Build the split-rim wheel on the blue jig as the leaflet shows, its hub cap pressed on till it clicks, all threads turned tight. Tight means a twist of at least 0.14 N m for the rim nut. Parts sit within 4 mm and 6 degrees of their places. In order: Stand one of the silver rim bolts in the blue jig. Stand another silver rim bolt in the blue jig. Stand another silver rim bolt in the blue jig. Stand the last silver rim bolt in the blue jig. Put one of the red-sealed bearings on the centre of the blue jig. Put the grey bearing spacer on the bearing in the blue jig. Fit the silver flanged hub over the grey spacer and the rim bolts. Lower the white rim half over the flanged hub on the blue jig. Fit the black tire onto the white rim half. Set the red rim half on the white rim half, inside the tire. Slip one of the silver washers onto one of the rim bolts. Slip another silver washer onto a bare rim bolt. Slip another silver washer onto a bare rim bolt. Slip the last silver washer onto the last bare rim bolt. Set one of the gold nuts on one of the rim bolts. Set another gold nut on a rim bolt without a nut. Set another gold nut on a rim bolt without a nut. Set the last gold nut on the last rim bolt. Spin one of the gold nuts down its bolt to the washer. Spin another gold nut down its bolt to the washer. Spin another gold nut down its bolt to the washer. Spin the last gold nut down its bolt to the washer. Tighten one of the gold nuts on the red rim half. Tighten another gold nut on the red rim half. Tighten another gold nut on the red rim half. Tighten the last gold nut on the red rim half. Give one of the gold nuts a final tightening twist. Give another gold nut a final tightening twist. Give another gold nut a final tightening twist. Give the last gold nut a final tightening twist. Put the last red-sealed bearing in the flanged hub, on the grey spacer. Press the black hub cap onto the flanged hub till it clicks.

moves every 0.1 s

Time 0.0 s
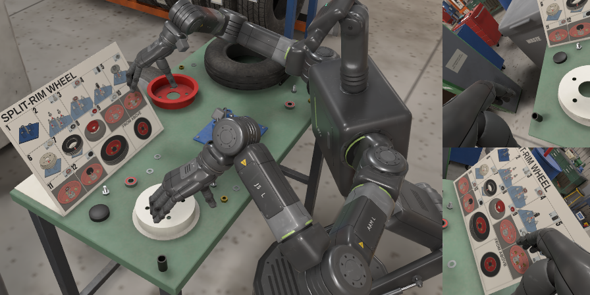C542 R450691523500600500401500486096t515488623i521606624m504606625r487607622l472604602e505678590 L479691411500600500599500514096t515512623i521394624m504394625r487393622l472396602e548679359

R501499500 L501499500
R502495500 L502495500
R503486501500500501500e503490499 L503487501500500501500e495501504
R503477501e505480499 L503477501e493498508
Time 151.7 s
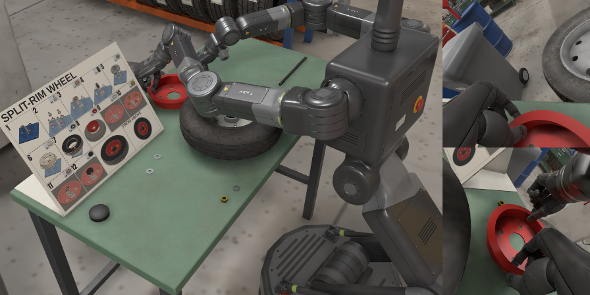C542 R477729578500600500400500493000t515535624i516557626m506544570r490540562l479540556e577673604 L438729575501600500600499507000t515464624i517443625m506456572r490460564l479461557e490683502

Rm500500497r500500497l500500498 Lm500500497r500500497l501499498
Rm500500497r500500497l500500498 Lm500500497l500500498
Lm500500497r500500497l500500498
Rm500500497r500501497l500501498 Lm500500497l500500498
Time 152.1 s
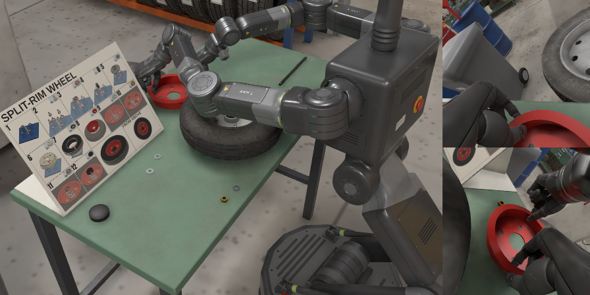C542 R477729578500600500400500493000t515535624i516557626m506544567r491540559l479540554e577673604 L438729575501600500600499507000t515464624i516443625m506456568r490460561l479460555e490683502

R502496500 L500495499m500500497r500499497l500499498
R502484500m500500497l500501498 L500483499
R502470500m500501498r499501499 L500469500m500500497r500499498l500499498
R502460500 L501458500e498477503
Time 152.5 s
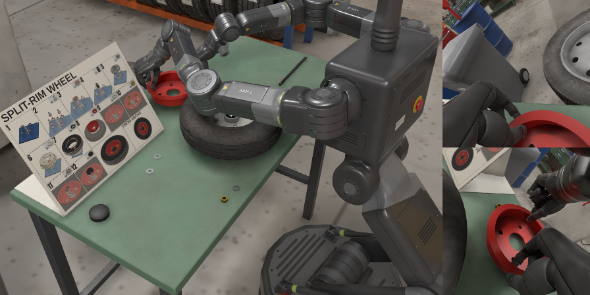C542 R477724578500600500400500493000t515535624i516557626m507544564r490541557l478541551e577670604 L437724576501600500600499507000t515464624i516444625m507456565r490459558l479459552e490681502

R503458499 L501456498t502484495m500499498r499499498
R504456498m500500499r500502499 L502455497
R506459495 L505458495
R512464489 L510462489
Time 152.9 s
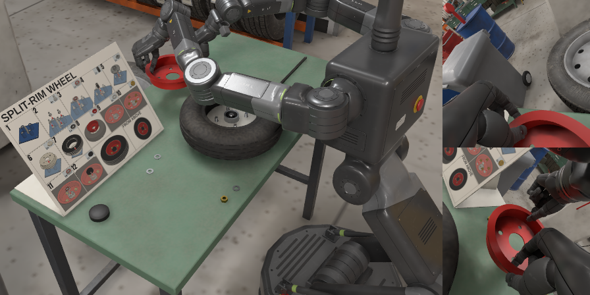C542 R478707577499600500400499493001t515535624i516557626m507545563r490543556l478542551e577662605 L438707575501600500600499507000t515464624i516444625m507455563r490458556l478459551e488672502

R518470482 L517469481
R524479476 L523477475
R528487473e510486506 L526486472e487502472
R529494471 L527492470
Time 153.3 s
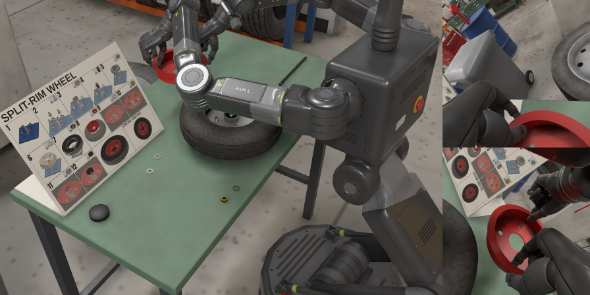C542 R487698568499600500400499493001t515536624i516557626m507545562r490543556l478541551e581655607 L447699566500600500600500507000t515465624i516443625m507455563r490458556l478459551e483672492

R529495471 L527494470
R530496471 L528495470e491499473
R530496471 L528494470e491490471
R530496470 L528494470e492484472
